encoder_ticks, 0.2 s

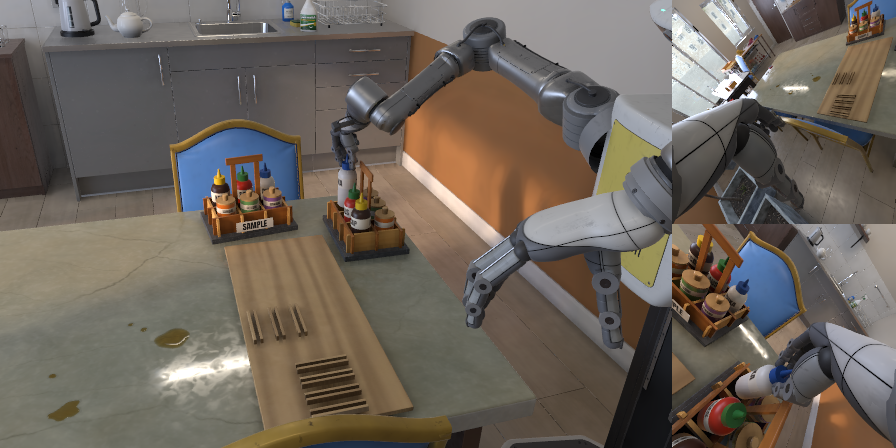R joints 72 94 -89 117 59 -86 106, 537 -584 192, -17 -8 -98, 42 -91 0, 22, tips 15 31 134, 26 70 136, 6 69 134, -11 46 60. L joints 21 86 26 130 103 -93 25, 453 399 428, 0 0 -100, -91 42 0, 104, tips 9 10 133, 25 -112 135, 7 -113 135, -11 -113 131. Torso joints 674. Base. Camera 694 829 763, -8 -88 -47, -100 8 1
2870,3120,1037,3374,2716,1066,3255,22,15,31,134,26,70,136,6,69,134,-11,46,60,2286,3029,2348,3524,3224,993,2336,104,9,10,133,25,-112,135,7,-113,135,-11,-113,131,674,0,0,2048

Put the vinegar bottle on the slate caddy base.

2859,3115,1033,3371,2706,1075,3263,6,16,51,128,24,57,132,7,62,132,-11,45,61,2286,3029,2348,3524,3224,993,2336,104,9,10,133,25,-112,135,7,-113,135,-11,-113,131,675,0,0,2048
